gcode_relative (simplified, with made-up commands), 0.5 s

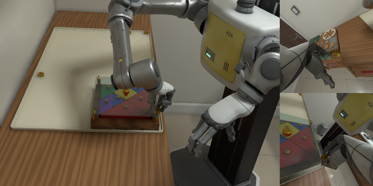R 441 96 95, 1 -1 -100, -93 -38 0, 19, tips 16 32 134, 26 67 135, 7 67 135, -11 47 60. L 472 423 234, 0 0 -100, -100 0 0, 104, tips 9 10 133, 25 -112 135, 6 -113 135, -11 -113 131. Base. Camera 943 894 810, -39 -72 -57, -90 43 6

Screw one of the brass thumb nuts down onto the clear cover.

T1 G91 G1 X-0.5 Y-0.6 Z-0.4 A-0.2 B0.1 C-56.5 S3.6
T1 M100 (thumb) 0.0 -0.1 0.0
T1 M100 (index) 0.0 1.3 0.3
T1 M100 (middle) 0.0 1.1 0.5
